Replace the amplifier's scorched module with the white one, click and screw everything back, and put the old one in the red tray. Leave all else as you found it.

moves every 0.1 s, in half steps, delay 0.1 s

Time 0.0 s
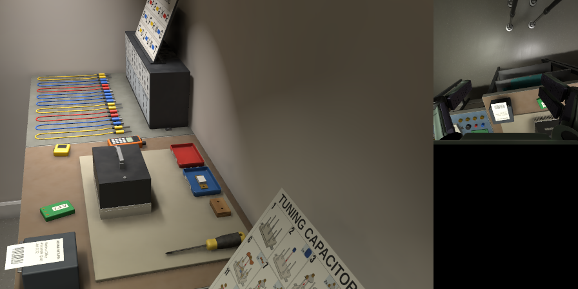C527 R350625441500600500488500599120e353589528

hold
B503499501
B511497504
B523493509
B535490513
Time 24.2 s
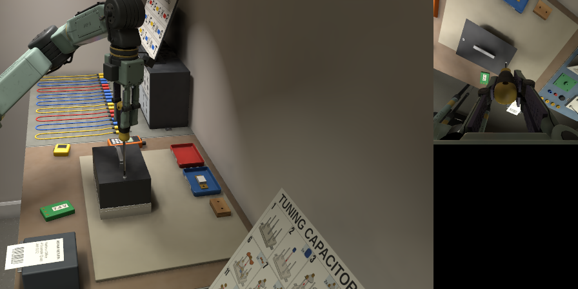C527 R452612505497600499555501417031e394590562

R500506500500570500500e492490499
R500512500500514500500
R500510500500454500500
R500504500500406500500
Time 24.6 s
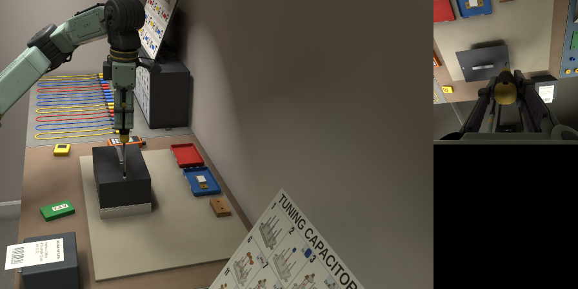C527 R452614505497600500523501403031e392588561

R500502500500384500500
R500502500500382500500e474470495
R500502500500384500500e487490501
R500502500500382500500e491494500
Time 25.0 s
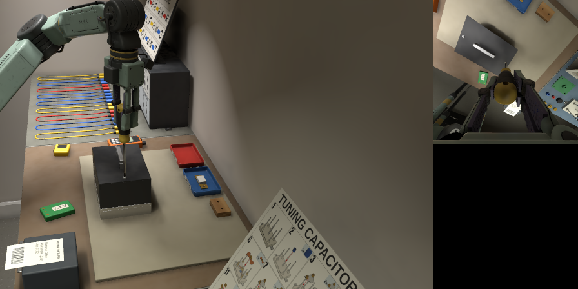C527 R452614505498600498588501453031e386582561

R500502500500382500500e491498500
R500502500500380500500e495502502
R500502500500382500500e498504504
R500502500500382500500e502506505
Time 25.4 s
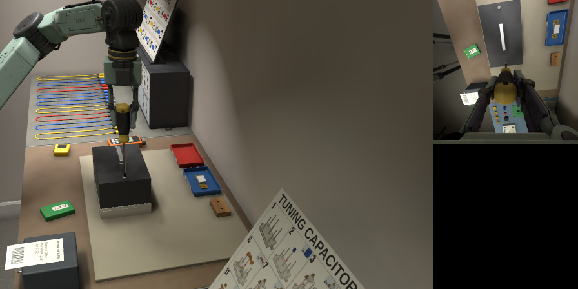C527 R451614505500600498592501540031e385582561

R500502500500380500500e497500501
R500502500500380500500e496496498
R500502500500380500500e498498499
R500502500500384500500e503500499
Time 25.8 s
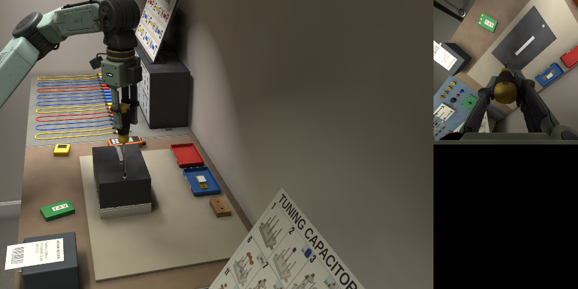C527 R451614505503600499526500597031e384581561

R500502500500384500500e504502500
R500502500500380500500e507504499
R502502501500380500500e509506500
R502504501500380500500e509504500
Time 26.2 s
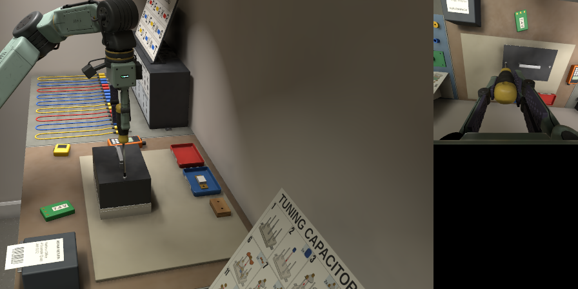C527 R451614505503600501441501581031e385581561

R502504501500384500500e502494496
R500504500500382500500e500494496
R500504500500382500500e494488493
R500504500500392500500e491482492
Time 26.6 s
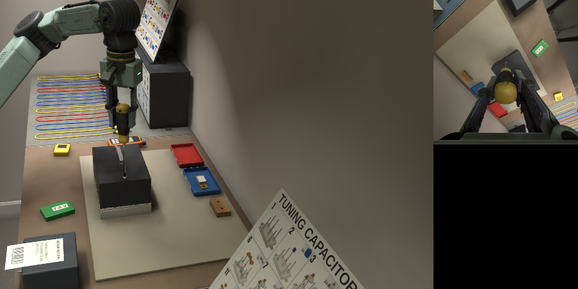C527 R451614505501600503400501504031e385579559

R500504500500432500500
R502504501500474500500
hold
hold
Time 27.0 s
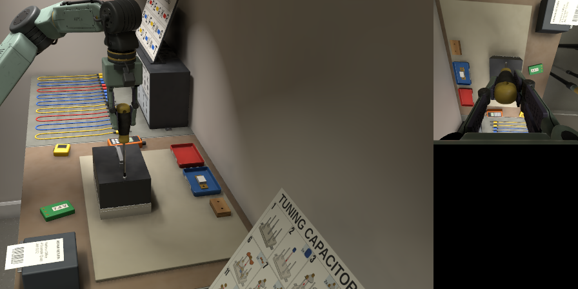C527 R451614505500600503407501463031e384577558

R500496500
R500488500500510500500
R500488500500550500500
R500496500500594500500
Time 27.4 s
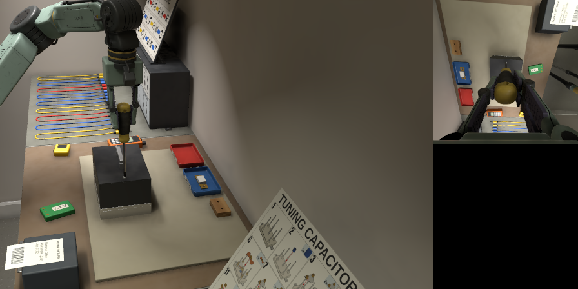C527 R451612505500600503405501470031e386579559

R500500500500616500500
R500500500500620500500e536552513
R500500500500616500500e517528507
R500500500500618500500e503510503
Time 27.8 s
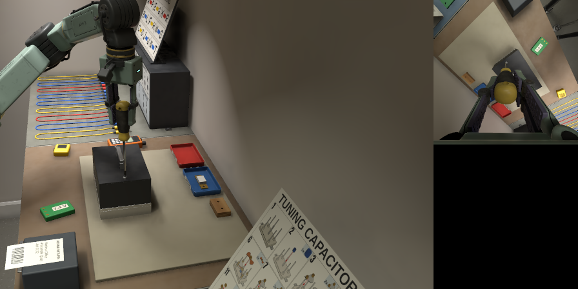C527 R452612505502600502415501553031e393590562

R500500500502618501500e495498502
R500500500502618501500e499502502
R500498500500620500500e501506503
R500500500499618502500e499504502
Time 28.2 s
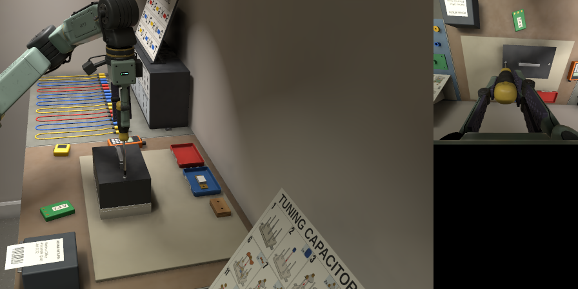C527 R451612505503600500488500599031e392591563

R500500500499618502500e500500500
R500500500500618500500e498496499
R500500500500618500500e498496499
R500498500500618500500e504502500
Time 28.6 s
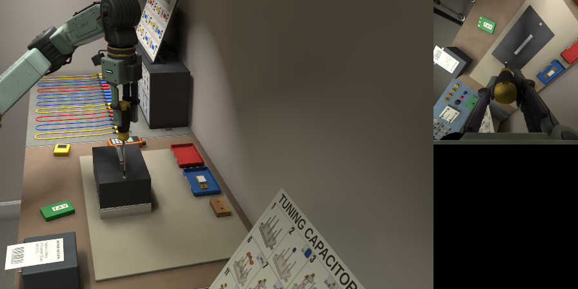C527 R452612505501600498570501572031e392590563

R500498500500618500500e505502498
R500500500500618500500e501496498
R500500500500618500500e497490497
R500500500500618500500e503498497
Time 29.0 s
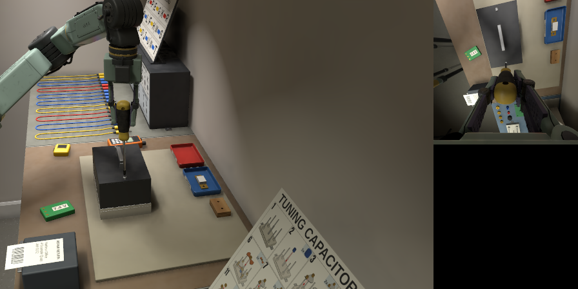C527 R452612505499600498600501502031e393590562

R500500500500618500500e506502496
R500500500500618500500e503498497
R500498500500618500500e501496498
R500500500500612500500e501496498
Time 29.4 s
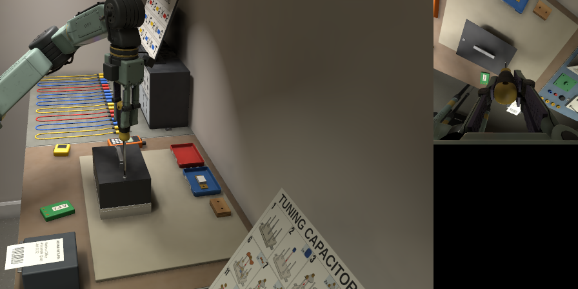C527 R452612505497600500555501417031e394590562

R500508500500570500500e500500500
R500512500500516500500e497502503
R500510500500454500500e480482500
R500504500500406500500e464456493
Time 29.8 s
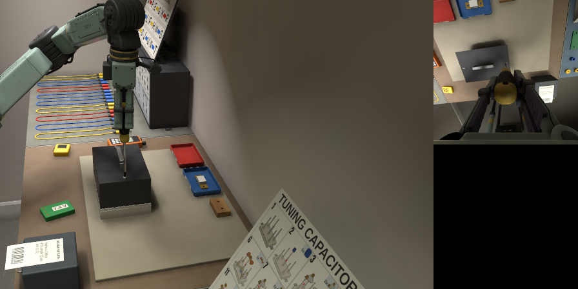C527 R452614505497600500523501403031e392588562

R500502500500386500500
R500502500500380500500e474472495
R500502500500382500500e491494500
R500502500500382500500e495500502
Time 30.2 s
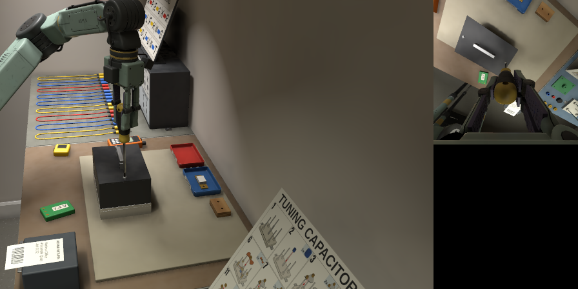C527 R452614505498600498589501454031e386582561

R500502500500384500500e495502502
R500502500500382500500e497502503
R500502500500380500500e495498502
R500502500500382500500e496498500
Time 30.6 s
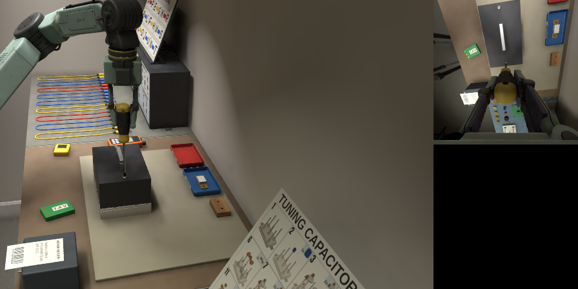C527 R451614505500600497596501529031e385582561

R500502500500382500500e497502501
R500502500500382500500e502504501
R500502500500382500500e502502501
R500502500500382500500e503500499
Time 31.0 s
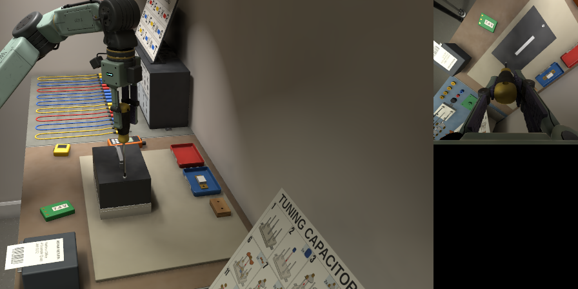C527 R451614505502600499527501596031e384581561

R500502500500380500500e503500499
R500502500500382500500e505502498
R500504500500382500500e507502499
R500504500500382500500e505498498
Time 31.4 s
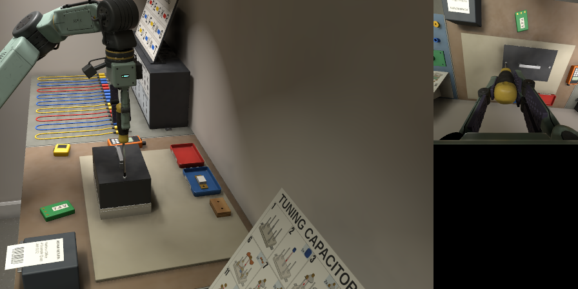C527 R451614505503600501450501587031e385581561

R501504498500380500500e506498496
R503504499500380500500e506498496
R502504501500382500500e497488492
R502504501500390500500e497492497
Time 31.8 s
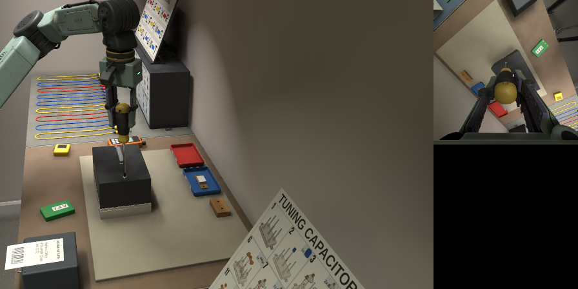C527 R451614505501600503400500505031e385579559

R500504500500430500500
R500504500500474500500
hold
hold
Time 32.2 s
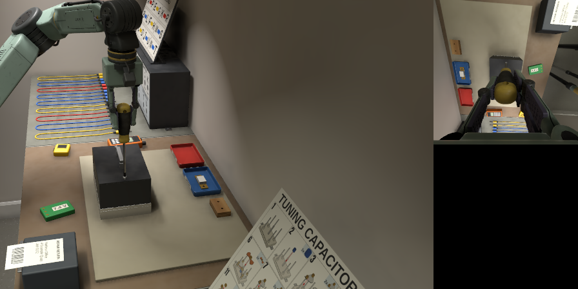C527 R451614505500600503407501463031e385578559

R502496501
R502488501500510500500
R500488500500552500500
R498494499500596500500
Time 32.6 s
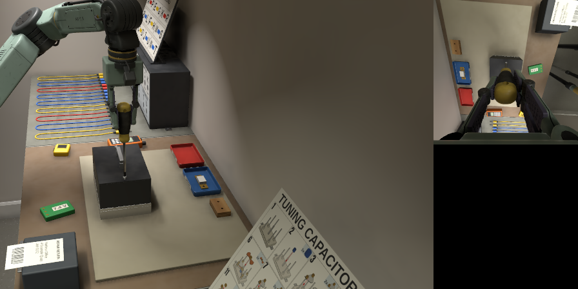C527 R452612505500600503405501470031e387580559

R500500500500616500500
R502500501500618500500e528544510
R500500500500618500500e507516505
R498498499500620500500e501506503
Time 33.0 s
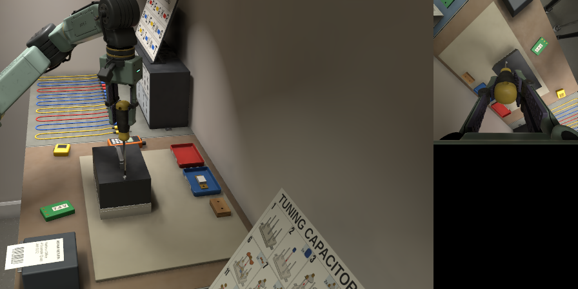C527 R452612505502600502415501552031e392589562

R500500500500620500500e498504504
R500502500500618500500e495498502
R500500500500618500500e497502503
R500498500500618500500e502504501
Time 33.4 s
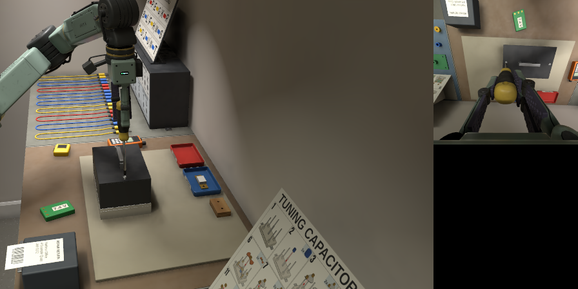C527 R451612505503600499488501599031e392590563

R500500500502618501500e504504500
R500500500502620501500e503502499
R500500500500618500500e498496499
R500500500500620500500e503500499
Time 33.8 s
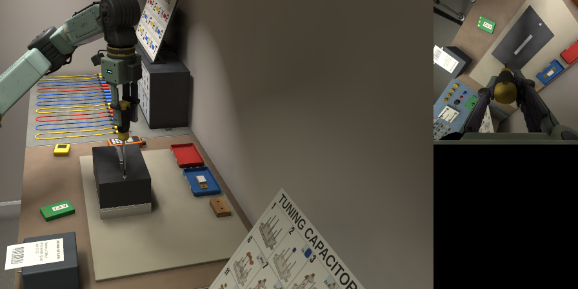C527 R451612505501600498570501572031e392590563

R500498500500618500500e505502498
R500500500500620500500e503500497
R500500500500620500500e502492496
R500500500500620500500e503496497
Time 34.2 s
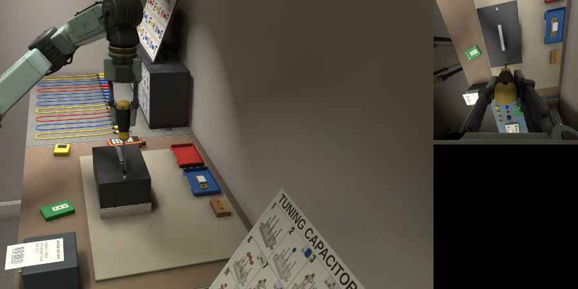C527 R452612505499600498600501492031e393590562

R500498500500620500500e504496495
R500500500500620500500e502494496
R500500500500620500500e503496497
R500500500500610500500e499494497
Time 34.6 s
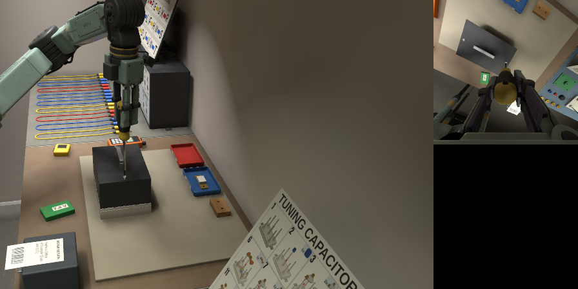C527 R452612505497600499555501416031e394589562

R500506500500568500500e494494498
R500512500500518500500
R500510500500454500500e480480500
R500504500500406500500e473468497
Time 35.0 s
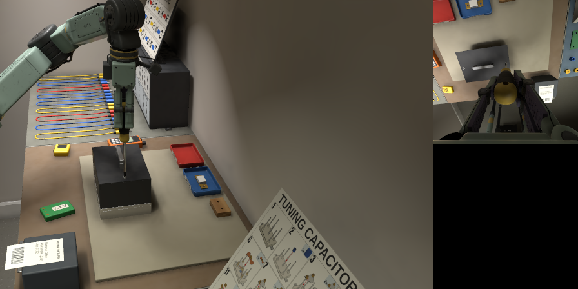C527 R452614505497600500523501403031e392587561

R500502500500386500500
R500502500500382500500e474474495
R500502500500380500500e482484497
R500502500500380500500e491494500
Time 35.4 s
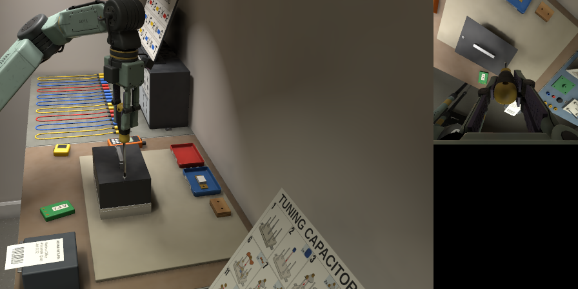C527 R452614505498600498589501454031e386581560

R500502500500384500500e494502504
R500502500500384500500e498504504
R500502500500382500500e498506504
R500502500500382500500e497500501
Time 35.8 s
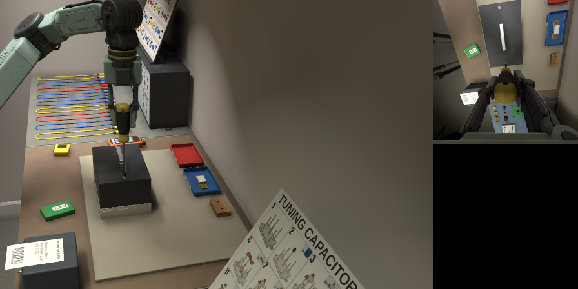C527 R451614505501600498592500539031e385582561

R500502500500380500500e496498500
R500502500500380500500e498498499
R500502500500380500500e500500500
R500502500500384500500e503500499
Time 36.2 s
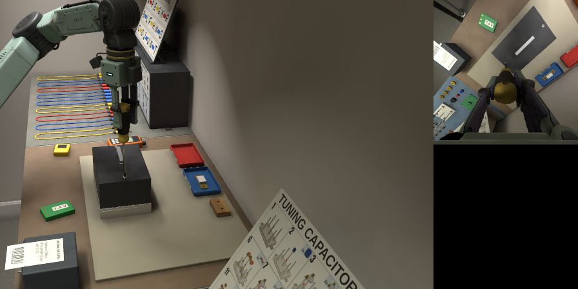C527 R451614505502600499526500596031e384581561

R500502500500382500500e504502500
R500502500500382500500e507504499
R502502501500382500500e509506500
R502502501500382500500e503496497
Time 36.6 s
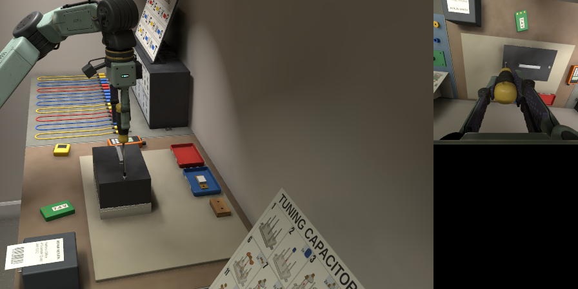C527 R451614505503600501451501587031e385581561

R500502500500382500500e500492496
R500504500500382500500e502496496
R500504500500382500500e498490495
R502504501500388500500e492484492
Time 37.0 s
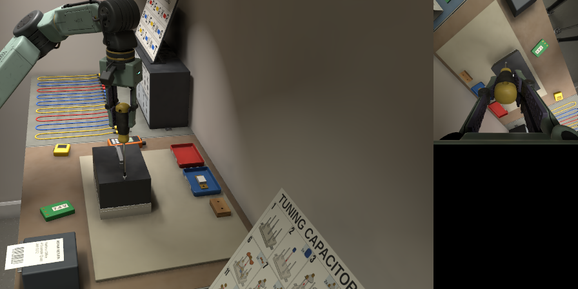C527 R451614505501600502401501516031e386580560

R500504500500430500500
R500504500500474500500
hold
hold
